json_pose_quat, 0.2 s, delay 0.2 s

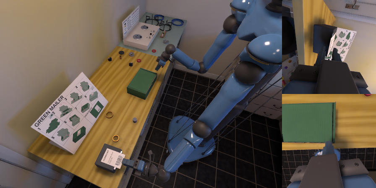R 501 -175 151, 34 -1 -94, -2 -100 0, 0. L 560 588 85, 97 -10 -24, 24 -2 97, 25. Base. Camera 450 782 1003, 11 -61 -79, -97 -22 3
{"right": {"position": [0.501, -0.175, 0.151], "rotation": [0.001, 0.985, -0.012, 0.173], "gripper": 0.000}, "left": {"position": [0.560, 0.588, 0.085], "rotation": [0.457, 0.584, 0.530, 0.412], "gripper": 0.025}, "base": [0.000, 0.000, 0.000]}

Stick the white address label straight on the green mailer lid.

{"left": {"position": [0.579, 0.587, 0.083], "rotation": [0.456, 0.584, 0.530, 0.412]}}
